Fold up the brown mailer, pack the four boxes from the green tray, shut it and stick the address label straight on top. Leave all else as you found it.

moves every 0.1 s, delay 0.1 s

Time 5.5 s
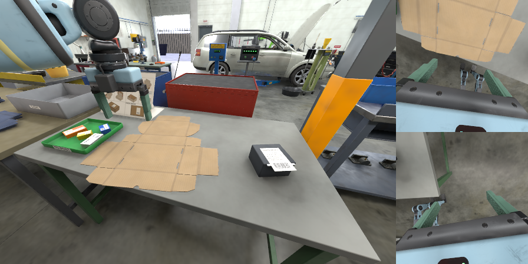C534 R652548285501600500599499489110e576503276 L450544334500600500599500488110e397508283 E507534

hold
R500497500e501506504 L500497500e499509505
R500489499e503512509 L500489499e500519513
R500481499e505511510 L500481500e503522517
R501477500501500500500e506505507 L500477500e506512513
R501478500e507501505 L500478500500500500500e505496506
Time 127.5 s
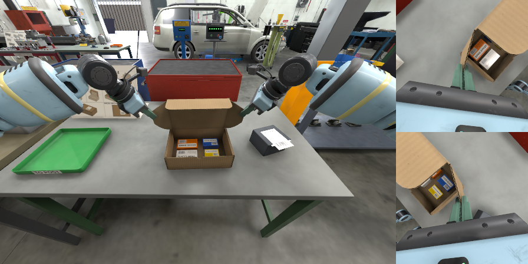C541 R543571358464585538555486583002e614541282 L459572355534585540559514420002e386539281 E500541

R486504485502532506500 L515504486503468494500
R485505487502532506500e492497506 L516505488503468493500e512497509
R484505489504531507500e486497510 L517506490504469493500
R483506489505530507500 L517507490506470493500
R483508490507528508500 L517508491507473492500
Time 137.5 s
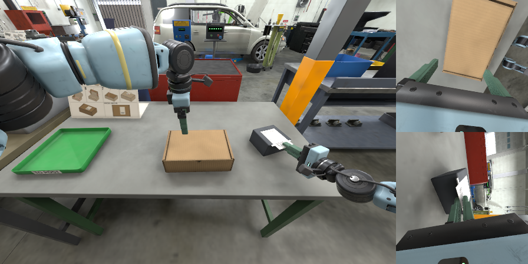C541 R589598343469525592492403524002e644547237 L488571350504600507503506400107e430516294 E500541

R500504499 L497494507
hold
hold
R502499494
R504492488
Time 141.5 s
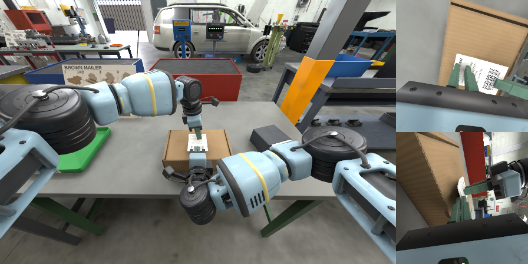C541 R500593334498525597499403525000e573555297 L502596354517598503502503400013e439533298 E500541

hold
hold
R500499500499500500513 L500508500
R500498500 L500506500
R500497499
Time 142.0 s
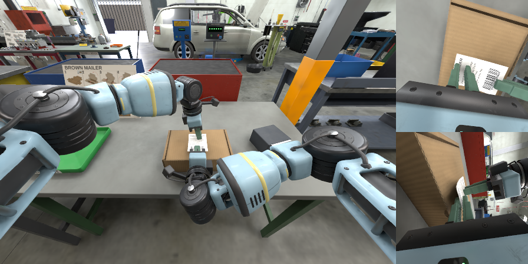C541 R500592334498526597499403526012e573555297 L502596354517598503502503400013e439533298 E500541

R500497496e498496500
R502496485e498497500
R506495474e500499500 L500505500
R517493480e512497499 L500498499
R529488495e527490497 L500492496
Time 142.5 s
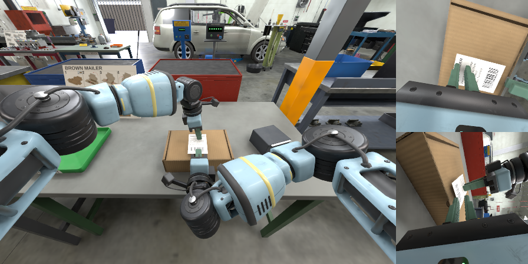C541 R502591326498526596499404526013e573554297 L502596354517598503502503400013e439534298 E500541

R536486503e537487494 L501490483e487485498
R536486505501500500540e539485492 L501495470e479484497
R535487506501500500540e539484490 L500507475e484494498
R535487506500500500540e540484487 L499515489
R536487507500500500528e540485484 L500512498
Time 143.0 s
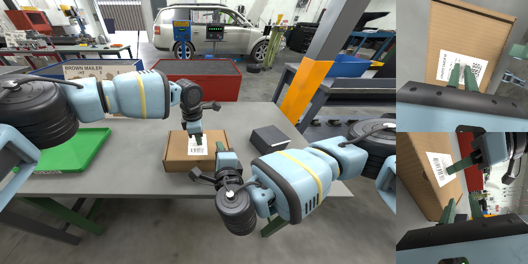C541 R520584328498526597499403526039e591548294 L502596344517598504502503400012e432529297 E500541

R536487507e540486481
R535488506e540488478
R533488506e536487477 L500505500
R521493504 L500498499
L500492496
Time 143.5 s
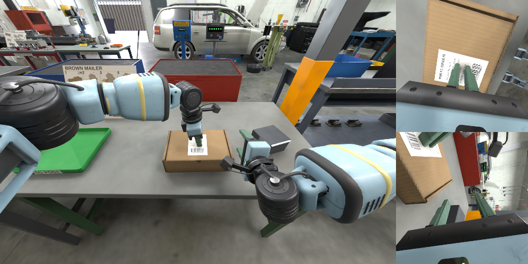C541 R539577331498525597499403525060e612540283 L502597344517598503502503400012e432530297 E500541

L500490483
L500495470
L501507476
L501515490e497503500
L500513499e502503501
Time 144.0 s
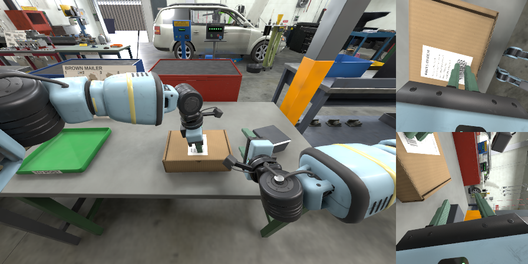C541 R539577331498526597499403526060e614540282 L502596335517598504502503400012e427527296 E500541

hold
hold
L499502500500500500540
L493483501500500500540
L483463501499500500540
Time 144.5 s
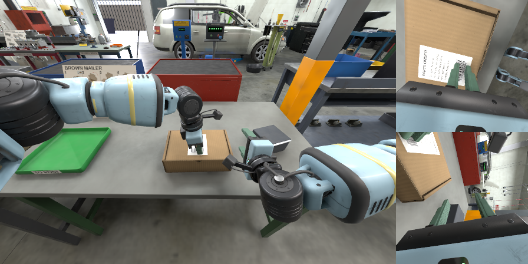C541 R539577331498526597499403526060e614539282 L502596334517598503502503400022e427526296 E500541

L467458501500500500540e471479489
L453468501e462482486
R500500500 L445474502e456488483
L444475503e458492482
L445475502e462493481
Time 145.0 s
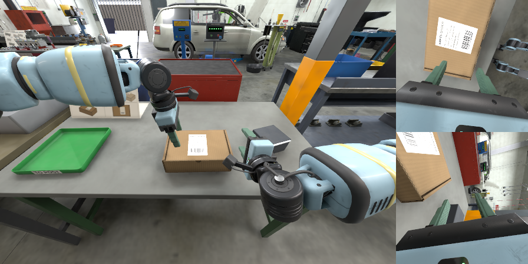C541 R539577331498526597499403526060e614539282 L480578335517598504502503400069e410518290 E500541

L450476502e467494481
L469486501
L489496500
hold
hold
